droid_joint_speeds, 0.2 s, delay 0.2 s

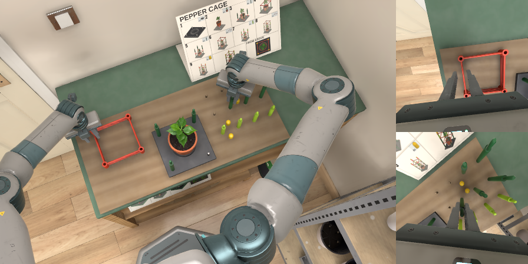R joints 67 70 -100 90 -99 59 -102, 511 -550 110, 0 0 -100, -82 -58 0, 14. L joints 74 0 -113 54 91 -62 48, 677 -21 81, 0 0 -100, -15 -99 0, 30. Torso joints 910. Base. Camera 114 -140 1428, 26 -16 -95, -54 -84 0

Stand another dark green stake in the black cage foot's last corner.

[0.14, 0.18, 0.11, 0.56, -0.13, 0.29, 0.94, 1.00, 0.00, 0.00, 0.00, 0.00, 0.00, 0.00, 0.00, 0.77, 0.000, 0.000, 0.000, 0.00]
